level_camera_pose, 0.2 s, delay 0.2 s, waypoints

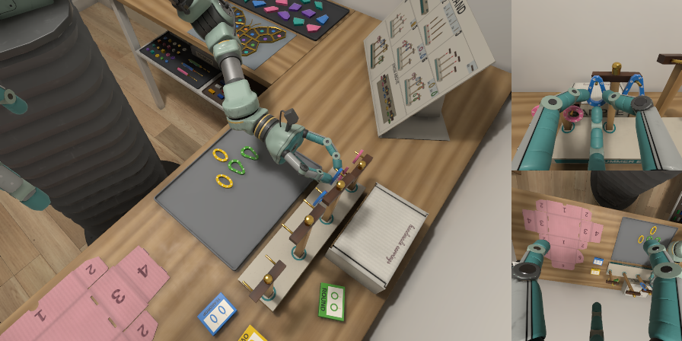R -290 254 167, 0 100 0, 87 0 50, 142, tips 0 -82 147, 71 41 147, -71 41 147. L 132 542 317, 76 11 -64, -52 -49 -70, 22, tips 0 18 146, 18 -10 147, -17 -9 146. Base. Camera 690, -3 86 52, 100 3 0
R427563292500600500587500550142t500500500i500500500m500500500 L533636329576511436448451430022t500500500i500500500m500500500 B500500500

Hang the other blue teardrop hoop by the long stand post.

L533636329576511436448451430028t500503500i502499500m498499500
